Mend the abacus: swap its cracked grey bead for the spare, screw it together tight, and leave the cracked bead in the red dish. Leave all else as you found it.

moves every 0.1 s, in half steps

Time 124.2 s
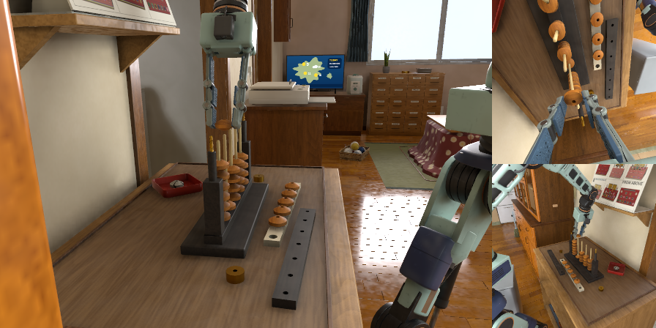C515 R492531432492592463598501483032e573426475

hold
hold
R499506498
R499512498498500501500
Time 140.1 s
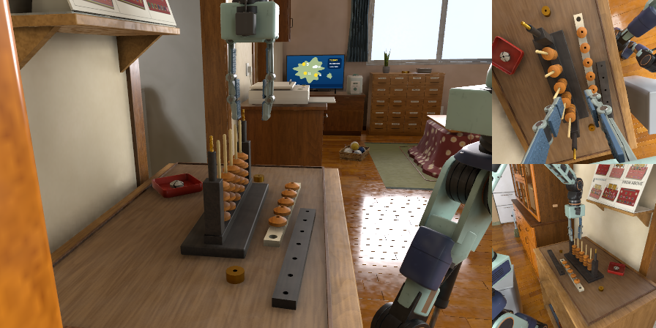C515 R505530442499600500598501479044e578412454

R549578538500502500500e500508525
R547584534502502499500
R544586533500504500500
R542588532500504500500
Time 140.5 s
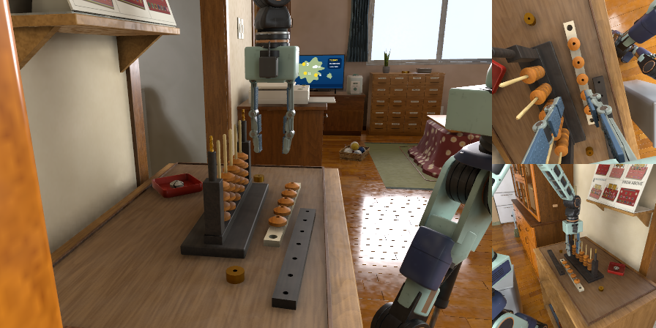C515 R516549449499600500597501477044e577415458

R539586532
R534580525500502500500
R524562519
R518542513
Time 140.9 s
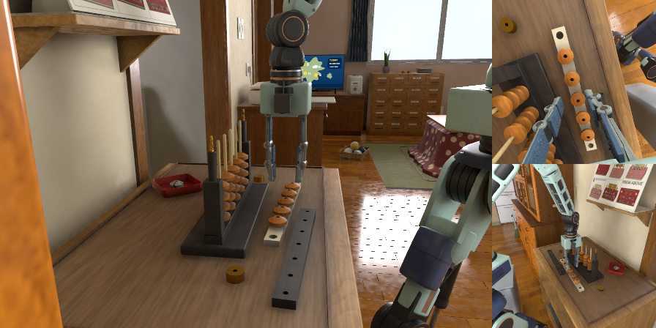C515 R522563454499600500597501476044e571421462

R508520507
hold
R500500500
hold
R500502500
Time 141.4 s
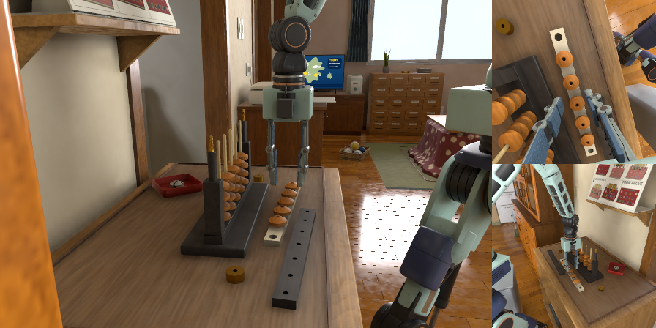C515 R523566454499600500597501476044e570422462

R500516500
R500532500
R500544500
R499548498
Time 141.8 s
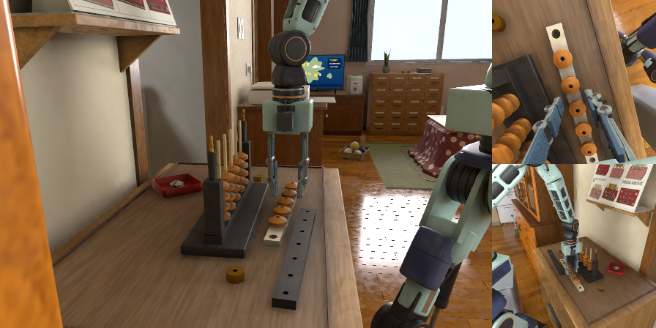C515 R523574454499600500597500476044e566426462

R500540500
R498528501
hold
R499504498
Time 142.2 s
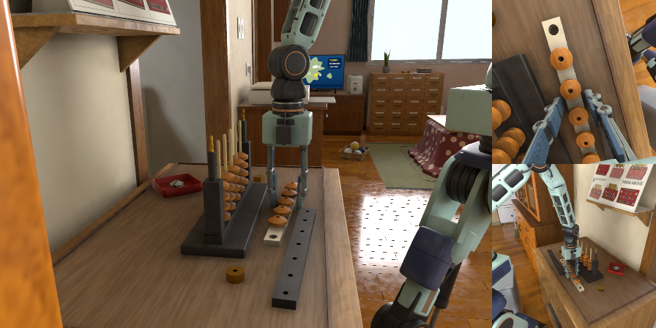C515 R523579455499600500597501476044e562430462

hold
R502500499500500500476
hold
hold
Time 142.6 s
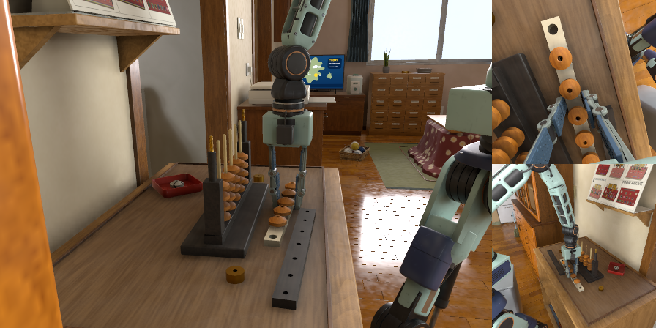C515 R523579454499600500597501476028e562430461

hold
hold
hold
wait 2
R500482500
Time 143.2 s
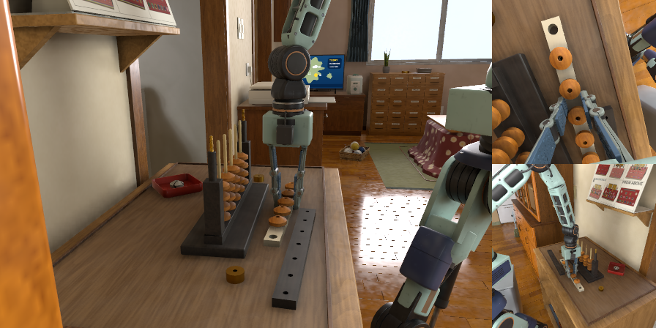C515 R523579454499600500597501476027e562430461

R498464501
R495452498500498500500
R491448496
R486446494500498500500
